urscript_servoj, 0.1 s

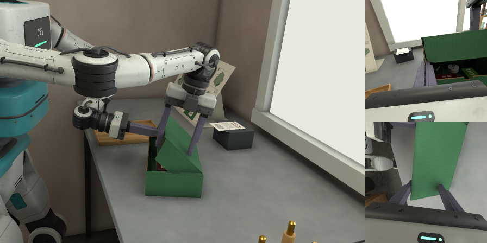R joints 86 16 -82 59 92 -103 -46, 533 -121 137, -22 0 -98, 98 -1 -22, 81. L joints 63 20 -116 114 -25 -103 113, 501 60 96, 99 2 -16, 2 -100 2, 2. Torso joints 362. Base. Camera 473 -989 536, 8 93 -35, 99 -6 8
servoj([1.5085, 0.2793, -1.4338, 1.0212, 1.6079, -1.8008, -0.8074]) # right
rq_move(94) # right
servoj([1.1015, 0.3478, -2.0226, 1.9861, -0.4328, -1.8025, 1.9667]) # left
rq_move(251) # left
set_torso([0.362])
set_base([0.000, 0.000, 0.0000])

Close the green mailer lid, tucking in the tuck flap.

servoj([1.5145, 0.2840, -1.4478, 1.0244, 1.6207, -1.7943, -0.8034]) # right
rq_move(97) # right
servoj([1.0782, 0.3644, -2.0076, 2.0502, -0.4655, -1.8484, 1.9244]) # left
rq_move(221) # left
set_torso([0.355])
